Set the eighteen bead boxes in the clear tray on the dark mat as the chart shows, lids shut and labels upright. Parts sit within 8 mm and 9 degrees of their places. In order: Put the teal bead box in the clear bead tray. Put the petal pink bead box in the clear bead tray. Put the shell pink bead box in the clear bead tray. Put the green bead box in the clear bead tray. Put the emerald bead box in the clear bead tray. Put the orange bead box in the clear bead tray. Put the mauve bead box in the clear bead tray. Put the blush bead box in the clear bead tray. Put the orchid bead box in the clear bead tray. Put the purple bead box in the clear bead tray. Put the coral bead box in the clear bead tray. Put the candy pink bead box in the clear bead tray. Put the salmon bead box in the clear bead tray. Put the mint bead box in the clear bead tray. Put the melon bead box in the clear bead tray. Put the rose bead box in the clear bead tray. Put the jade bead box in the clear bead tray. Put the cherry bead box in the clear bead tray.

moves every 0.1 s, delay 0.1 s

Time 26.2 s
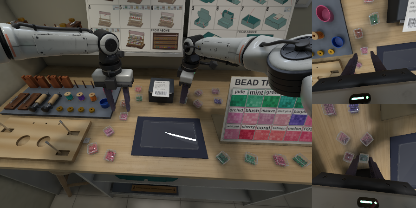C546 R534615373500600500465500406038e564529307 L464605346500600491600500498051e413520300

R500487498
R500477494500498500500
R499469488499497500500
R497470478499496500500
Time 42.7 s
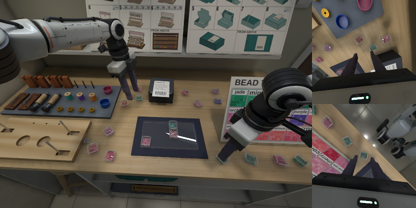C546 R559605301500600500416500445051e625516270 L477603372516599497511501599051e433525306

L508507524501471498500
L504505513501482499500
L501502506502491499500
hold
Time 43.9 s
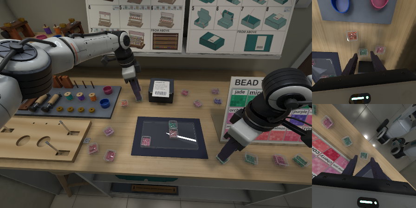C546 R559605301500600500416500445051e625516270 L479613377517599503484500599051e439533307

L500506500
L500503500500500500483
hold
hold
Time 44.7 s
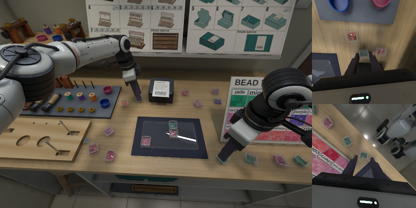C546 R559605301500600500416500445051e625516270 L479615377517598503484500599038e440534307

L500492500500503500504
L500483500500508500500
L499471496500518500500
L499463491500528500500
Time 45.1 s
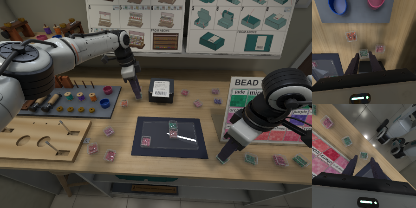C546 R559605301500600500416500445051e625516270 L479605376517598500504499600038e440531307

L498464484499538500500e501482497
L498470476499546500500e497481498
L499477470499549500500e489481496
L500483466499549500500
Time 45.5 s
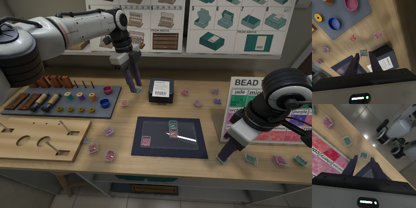C546 R559605301500600500416500445051e625516270 L478593365513599489567500574038e437522306

L502488464499549500500
L505493463499550501500
L508496464499550500500e494490497
L511498465499549500500e498489497
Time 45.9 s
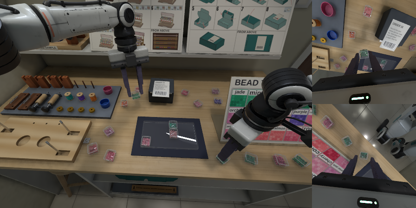C546 R559605301500600500416500445051e625516270 L481590351503599483599500517038e432517304

L514501467500549500500e501492498
L518505469499549500500e507498500
L523508473499549500500e514500501
L527511477499549500500e520503502
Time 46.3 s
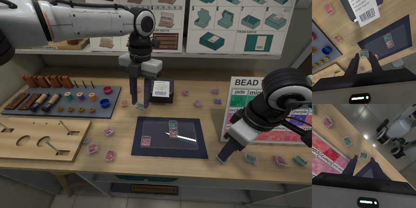C546 R559605301500600500416500445051e625516270 L488592338490598485583500445038e435515304

L531515484500549500500e526507503
L534519490500547500500e529510502
L533522496500544499500e530513502
L530523502500538499500e526514500
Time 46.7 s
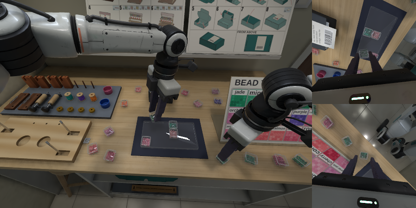C546 R559605301500600500416500445051e624516270 L502600333483598495526500403038e447519305

L520520503500527499500
L509514502501517500500
L503507502501508500500
L501502501
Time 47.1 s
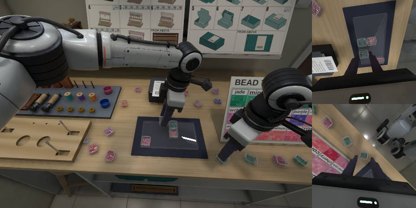C546 R559605301500600500416500445051e625516270 L508606334482598501497500400038e453523305

hold
hold
hold
R500507500 L500505499500501500500
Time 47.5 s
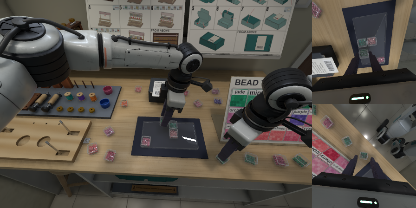C546 R559605301500600500416500445051e625516270 L508606334483598501497500400038e453523305

R501514501 L501510499
R501518501 L503512500500501500500
R500518501 L504510501
R500515500e500511504 L503508501
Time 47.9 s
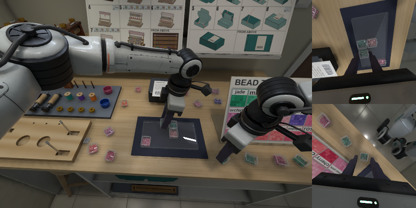C546 R559613301500600500416500445051e624519273 L509611334482598501496500400038e454526305

R500510500e501512502 L501507501
R500506500 L500505501
R500503500500501500483 L500502501500500500510
L500500501500500500505
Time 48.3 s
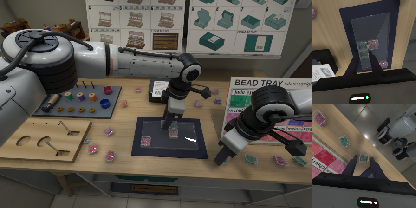C546 R559615301500600500416500446051e624522273 L510613334482598501496500400038e455528305

L500500500
hold
R500500500500500500493
hold
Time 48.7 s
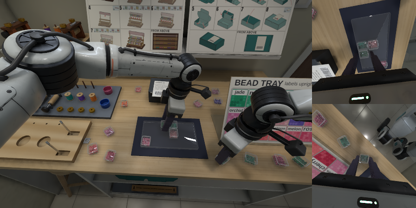C546 R559615301500600500416500446038e624522273 L510613334482598501496500400048e455528305

hold
R500500500500499500504
R500499500500500500500 L499499500
R500493500500502500500 L498494501500500499500
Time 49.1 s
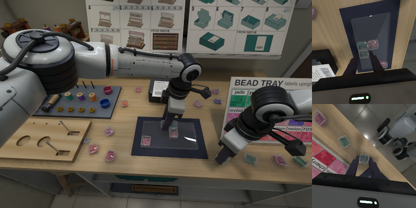C546 R559615301500600500416500446038e624522273 L509613334482598501496500400043e454527305

R500486501500505500500 L496488502500499498500
R499475501500513500500 L486482506500498496500
R498467502500521500500 L475481512499498495508
R494466505500530500500 L463484520499497494500e458490500
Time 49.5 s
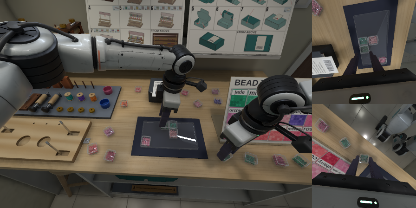C546 R559603302500600500405500468038e625519271 L501605338489599500498500400043e445524306

R489471509500538499500 L456489526500497493500e453494498
R482479514499542499500e482481517 L452494530500497493500e454500496
R476487517500544500500e477482522 L452498531499497493500e460504494
R473494520500545500500e473486525 L453501533500497494500
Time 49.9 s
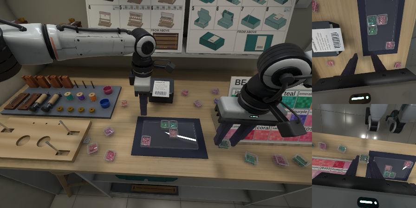C546 R552595307500600500403500524038e618511277 L483603350499600500503500400051e425523304

R471499524500544500500e471489526 L454503534500497495500
R469504527501543500500 L458504532500498495500
R470508529501543500500 L465504528501498495500
R472513531501542501500 L476503520501498497500
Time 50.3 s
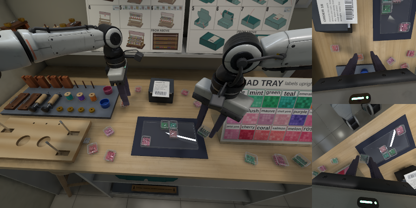C546 R538596318501600499439501579038e604508289 L465604363507600500506499400051e417527302

R474516532501541501500 L486503512501499499500
R480518530501537500500 L495501506
R486519525501532500500
R493516516501523500500e485504508 L500500500500500500500
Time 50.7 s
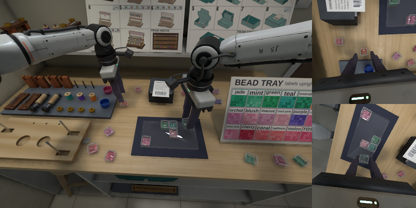C546 R529604331500600499490501600038e591512297 L461605366508600501507500400051e416529302

R498511508501514500500
R500505503501507500500
hold
hold
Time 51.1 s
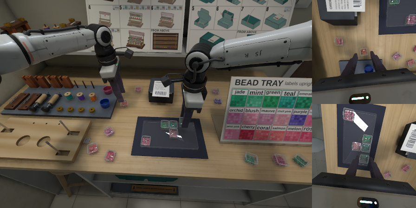C546 R528607333500600500504500600038e588512298 L461605366509600500507500400051e416529302

R500500500
hold
hold
R499505500 L501507500
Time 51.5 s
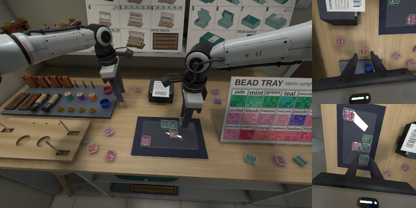C546 R528607333500600500504500600038e589512298 L461605367509600501507500400051e416529302

R499510500500501500500 L501514500500501500500
R498512500 L500518500
R497510500 L500517501500501500500
R498508501 L500514500
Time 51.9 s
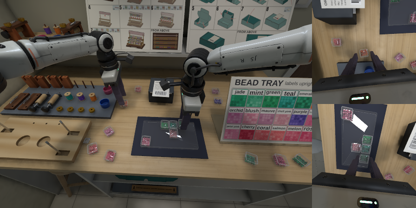C546 R527611333500600500505500600038e587514299 L461612366509600500506500400051e417533303

R499507502 L501510500
R500505502 L500506500
R500502501500500500510 L500503500500500500483
R500500500500500500505
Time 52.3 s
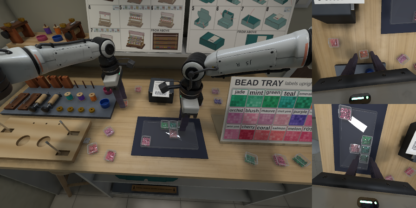C546 R527614334500600500505500600038e586516300 L461615366509600500505500400051e417534303

hold
hold
hold
hold
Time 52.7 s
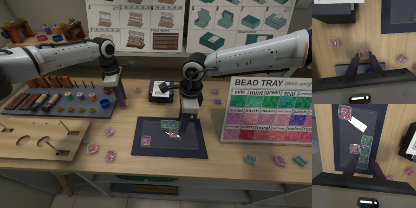C546 R527613334500600500505500600043e587515300 L461615366509600500505500400038e417534303

R500499500500499500500 L500499500500500500494
R501493500500497500500 L501493500500500500493
R504487502500494499500 L502484499500500500504e498489498
R513481508500488497500 L509472495e499481498
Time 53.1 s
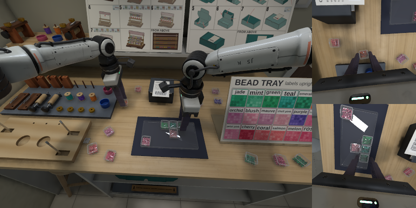C546 R528611334501600500500500600043e587514299 L461611366509600500505500400038e417532303

R521478516500481495508 L517463490e501477498
R526481529501475493500 L530462483500501500500
R528486541502472492500 L541468476500502500500
R527492547503472493500 L548478473499502500500
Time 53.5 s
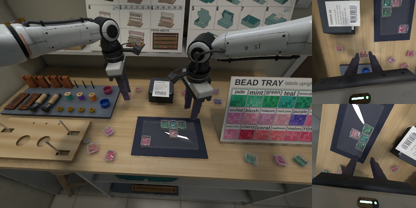C546 R538602346510599503465500594051e587513299 L474596359509600501504501400038e419523303

R526495550504473494500 L552486472499502500500e523489504
R527497552504473494500 L554495471499502500500e527491504
R527500552505473494500 L555501472500502499500e530496505
R529502550506473495500 L556506474500502499500e533501504
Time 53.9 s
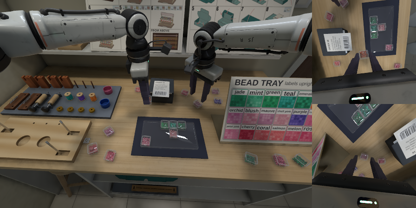C546 R550601369515598514431501572051e584517301 L498593347508600500501500400038e430519304

R533503547507473495500 L556510475500502500500e540506504
R538504542508472496500 L556514477500503500500e543508502
R542505536508472497500 L556517479e545509499
R544507526508474497500 L551520483500502499500e544513497
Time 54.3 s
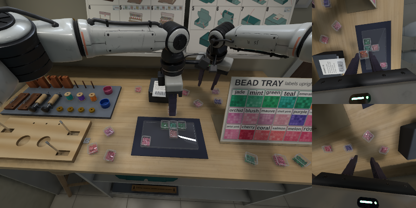C546 R569603388511595530406500533051e589523301 L525600336508600499498500400038e449523305

R541507515507477498500 L544520487e539513494
R529505506505483499500 L530517492e527512495
R516503502504489500500 L516512496
R506501501502494500500 L506506499
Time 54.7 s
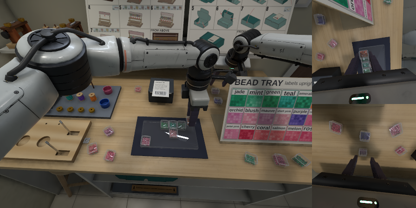C546 R580605391504592539401500511051e600526296 L536606333508600499497500400038e463528303

hold
hold
hold
hold
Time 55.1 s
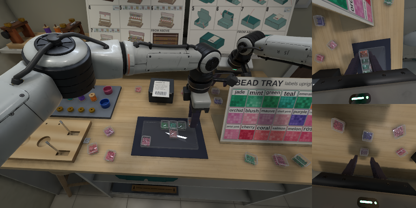C546 R580605391504592539401500510051e601526296 L537607333509600500497500400038e463528303

L501505500
R500501500 L501510499
R501507500 L499509499
R501513500 L496506500
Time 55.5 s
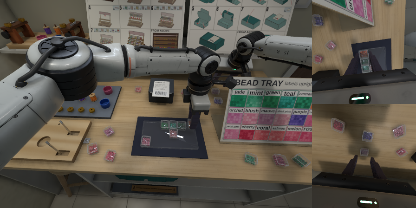C546 R580606391504592539401500510051e601527296 L537610333509600499497500400038e463530303

R501516501 L496505501
R501516501 L499506501
R500513500 L500506501
R500509500 L501506501
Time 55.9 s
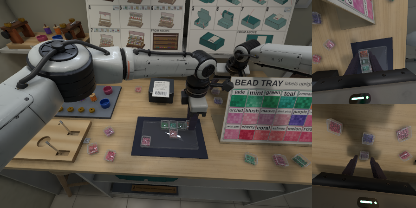C546 R580613391504592539401500510051e600530296 L536612333509600499497500400038e462531304

R500505500 L501504501
R500503500500500500483 L501502501500500500510
L500501500500500500505
hold
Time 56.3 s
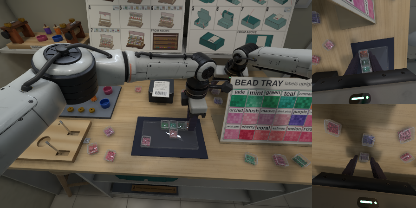C546 R580614391504592539401500510051e600531297 L536613333509600499497500400043e463532304

R500500500 L500500500
hold
R500500500500500500494
R500499500500499500493 L500499500
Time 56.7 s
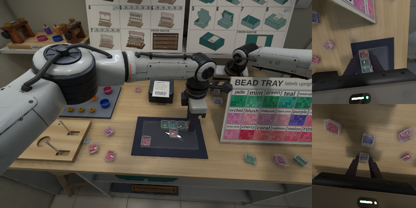C546 R580614391504592539400500510038e600531297 L536613333509600499497500400043e463532304

R500493500500498500504 L497493500
R499485499500496500500 L492486499
R496472495500491500500 L477479497e474481505
R492461490500485500500 L461474494500500501508e459476506
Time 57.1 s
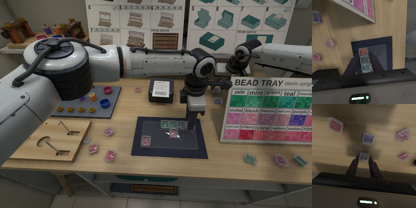C546 R579605390500592539400500499038e602528295 L529606332508600500497500400043e457527305

R482457482500479500500 L450473492e450476504
R472460475499476500500 L444475490500499501500e443476499
R464468470499475500500 L441476490499499502500
R458475466499475501500 L440476489
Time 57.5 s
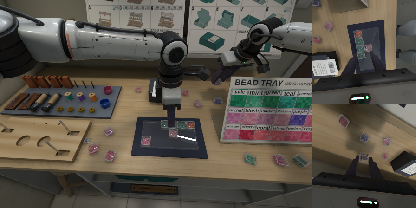C546 R566589378486592537407501464038e610520288 L505595328507600501498501400051e433517304

R455484464499475501500 L440476488499500502500
R453491463499476500500e504493495 L440476488499499503500e448485480
R453497463499477500500e500494498 L441476489e450485476
R453501462499478501500e499498500 L441476488499500502500
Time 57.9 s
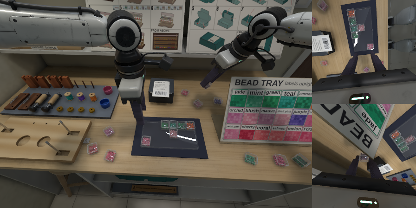C546 R548585364476592531423501437038e612517285 L482586323505600501498501400051e409511296

R453505462499478501500 L440476488499499503500
R454509461499478500500 L442475489499499503500
R456514461500478500500 L445477490
R457517461500478501500 L451481491499500503500e470498471
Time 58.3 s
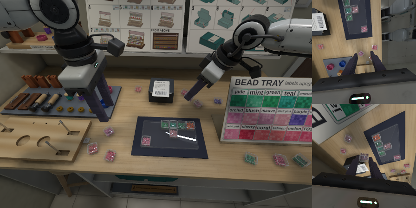C546 R528589347467592521448501415038e610518288 L457575318503600501499501400051e389510282

R460521461499478501500 L464488494499499503500
R464525461499478500500 L477493497
R470527464499479501500 L489497500
R476526469500480501500e488511510 L496499500
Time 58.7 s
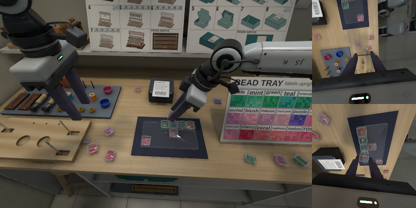C546 R511601328462592507482500402038e605523293 L446571317501600500500500400051e383510275

R486521480500484500500
R493513489500489500500 L500500500500500501500
R498506495
R500502499
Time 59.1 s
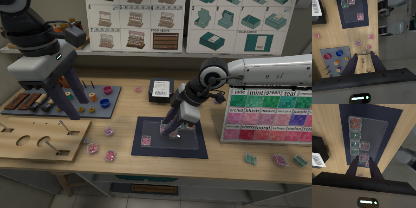C546 R508606324461592502496500400038e602526295 L446571317500600500500500400051e384510275

hold
hold
hold
R499505500500499500500
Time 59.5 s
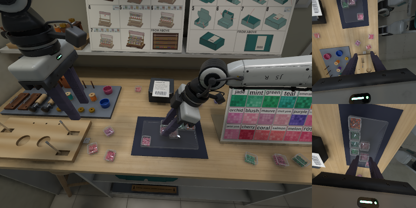C546 R508606324461592502496500400038e602526295 L446571317500600500500500400051e384510275

R499510501
R501512502
R503509504
R502506503
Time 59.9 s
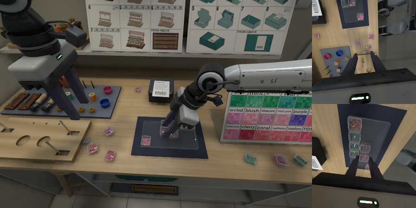C546 R509611325461592501497500400038e602528295 L446571317500600500500500400051e384510275

R500503500500500500510
R500500499500500500505
R500500500
hold
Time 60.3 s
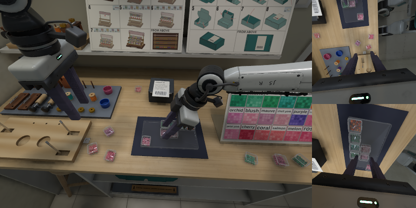C546 R509611325461592501497500400046e602529295 L446571317500600500500500400051e384510275

hold
hold
hold
hold
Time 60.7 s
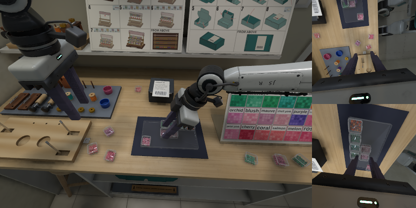C546 R509611325461592501497500400043e602529295 L446571317500600500500500400051e384510275

hold
hold
R501494501500499499500
R504488502500497497500
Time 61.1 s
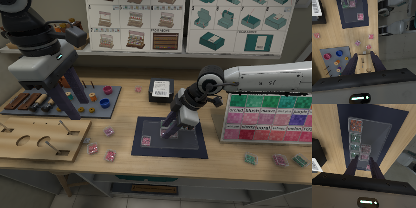C546 R509610325461592501497500400043e601528295 L446571317500600500500500400051e384510275

R511481507500493493500
R519478514500490491508
R526478522500489489500
R533482527501488488500
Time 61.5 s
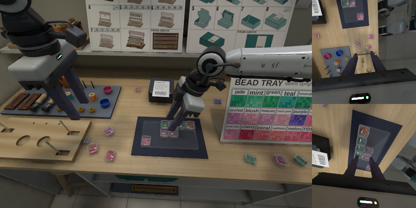C546 R517601331474596497511500401050e599523296 L446571317500600500500500400051e384510275

R536487531502487488500
R537491534502487488500
R537496536503488488500
R536501537504488488500e485495506
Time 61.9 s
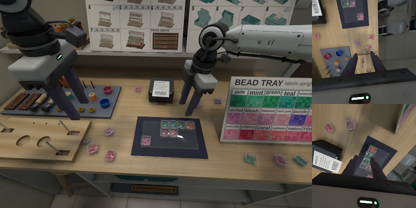C546 R533597346491600497530500405051e594520298 L446571317500600500500500400051e384510275

R536506537505487488500
R534509537505487488500
R530514533505489489500
R523516528506490491500
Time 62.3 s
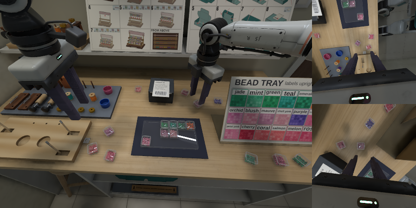C546 R547601361508600503547499412051e588521301 L446571317500600500500500400051e384510275

R515513519505492493500
R508508511503495495500
R503504505502498498500
hold
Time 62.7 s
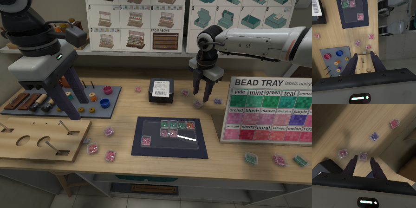C546 R552605367515599509554500416051e586523302 L446571317500600500500500400051e384510275

hold
hold
R500507501
R500514501
